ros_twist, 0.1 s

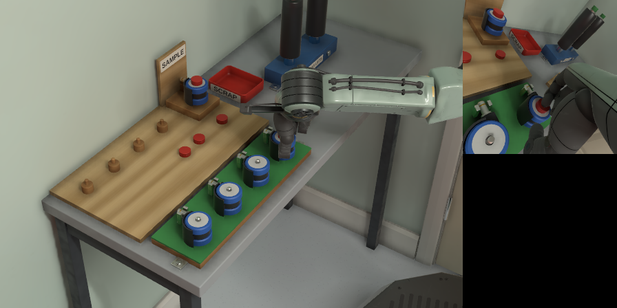R 454 12 66, 3 -3 -100, 21 -98 4, 19, tips 22 28 128, 24 81 125, 8 52 89, -13 49 80. Base. Camera 195 1219 1071, 23 -73 -64, -96 -29 0

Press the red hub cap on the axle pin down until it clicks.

twist: {linear: {x: 0.003, y: 0.000, z: 0.063}, angular: {x: 0.00, y: 0.00, z: 0.00}}
gripper: {position: 0.023}
thumb: {thumb_x: 0.000, thumb_y: 0.000, thumb_z: 0.000}
index: {index_x: -0.011, index_y: 0.018, index_z: 0.012}
middle: {middle_x: 0.000, middle_y: 0.000, middle_z: 0.000}
ring: {ring_x: 0.000, ring_y: 0.000, ring_z: 0.000}
cmd_vel: {linear: {x: 0.000, y: 0.000}, angular: {z: 0.00}}
